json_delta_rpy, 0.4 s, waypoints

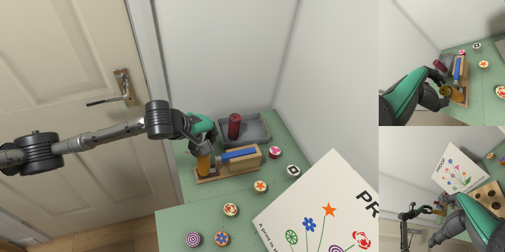R 440 -46 241, -13 99 10, 95 15 -26, 96, tips 15 -12 123, 21 106 124, 4 106 125, -13 107 122, -28 104 102. L 544 365 152, 1 0 -100, -79 -61 -1, 33, tips 15 -23 124, 24 -71 125, 7 -71 125, -10 -41 63, -22 -40 57. Base. Camera 473 -11 691, 7 65 -76, 98 -19 -7

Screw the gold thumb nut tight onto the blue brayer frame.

{"right": {"position": {"x": 0.2, "y": -0.3, "z": 0.0}}, "left": {"position": {"x": 1.2, "y": -0.5, "z": -0.6}, "rotation": {"roll": 0.1, "pitch": -0.2, "yaw": 45.5}, "grip": 0.35, "thumb": {"thumb_x": 0.0, "thumb_y": 1.0, "thumb_z": 0.0}, "index": {"index_x": 0.0, "index_y": 0.6, "index_z": 0.0}, "middle": {"middle_x": 0.0, "middle_y": 0.8, "middle_z": 0.0}, "ring": {"ring_x": 0.0, "ring_y": 0.7, "ring_z": 2.1}, "little": {"little_x": 0.4, "little_y": 0.3, "little_z": 1.2}}, "base": {"forward": -0.1, "left": -0.2, "turn_left": 0.0}}
